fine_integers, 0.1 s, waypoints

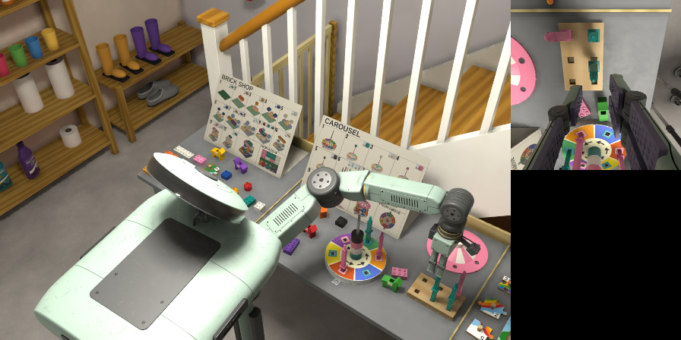R 569 -473 191, 0 1 -100, -99 11 1, 30. Base. Camera -459 -636 1448, 59 45 -67, 56 -82 -6
56921,-47277,19136,-20963,23366,144,3005,0,0,0

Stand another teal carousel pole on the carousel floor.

57247,-47877,18239,-20963,23366,-33,3003,1,1,1
